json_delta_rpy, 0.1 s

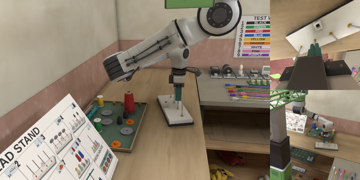R 437 -304 92, 0 0 -100, 3 -100 0, 5. Base. Camera 426 712 548, 20 -90 -38, -98 -20 -4

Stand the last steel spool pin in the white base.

{"arm": {"position": {"x": 0.3, "y": -0.2, "z": -0.6}, "rotation": {"roll": -0.2, "pitch": 0.0, "yaw": 0.0}, "grip": 0.48}}
